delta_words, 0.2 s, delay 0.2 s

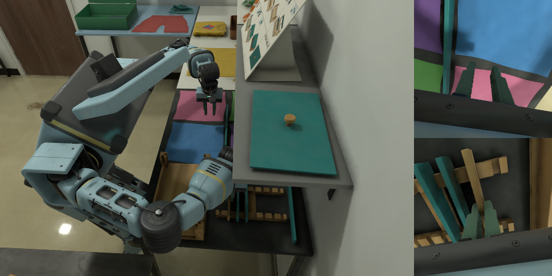R 59 874 587, 0 100 0, -100 0 9, 7. L -7 811 1004, 0 100 1, -100 0 9, 26. Base. Camera 910, -2 70 72, 100 3 0

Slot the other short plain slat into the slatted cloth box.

R left 4 up 25 away 1 close 7
